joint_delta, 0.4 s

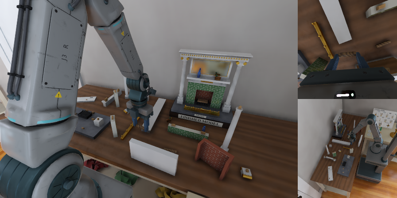R joints 1 22 -5 131 3 27 6, 426 -33 79, 0 0 -100, -25 -97 0, 55. Torso joints 528. Base. Camera -16 -258 525, 79 33 -52, 37 -93 -2

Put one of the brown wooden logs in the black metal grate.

R390536512416490548601490 B500500500
